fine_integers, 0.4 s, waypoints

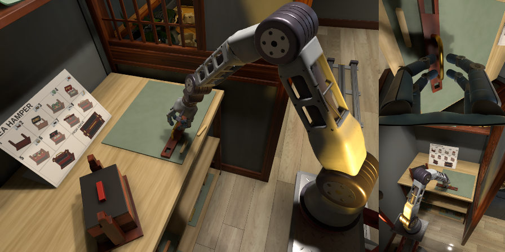R 907 -176 83, 45 0 -89, 89 -1 45, 18, tips 19 -18 146, 18 16 146, -18 17 146, -18 -17 146. Base. Camera 514 485 856, 31 -61 -72, -93 -36 -10
90728,-17600,8295,19669,19557,4667,1799,1873,-1767,14612,1842,1632,14594,-1842,1683,14595,-1842,-1672,14615,0,0,0

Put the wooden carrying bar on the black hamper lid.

91136,-17562,7294,19682,19564,4641,1880,1873,-1788,14715,1842,1764,14721,-1842,1705,14693,-1842,-1793,14712,0,3,2
